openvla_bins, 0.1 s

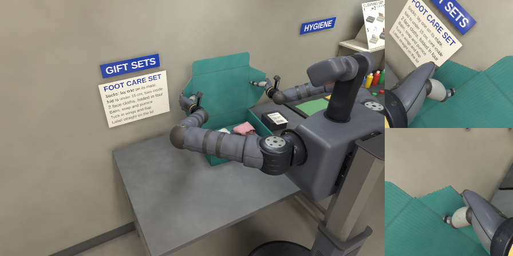R 349 -269 1576, -82 -23 52, 55 -54 64, 11, tips 15 35 125, 21 60 125, 4 62 125, -12 57 122, -28 62 109. L -12 -182 1468, 24 -51 83, 97 15 -19, 12, tips 15 -33 124, 20 -61 125, 4 -60 125, -12 -61 122, -28 -63 109. Base. Camera 1809, -3 -81 -58

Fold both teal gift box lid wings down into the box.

128 128 128 128 128 128 25 128 128 128 128 128 128 128 128 128 128 128 128 128 128 128 128 128 128 128 128 128 34 128 128 128 128 128 128 128 128 128 128 128 128 128 128 128 128 128 128
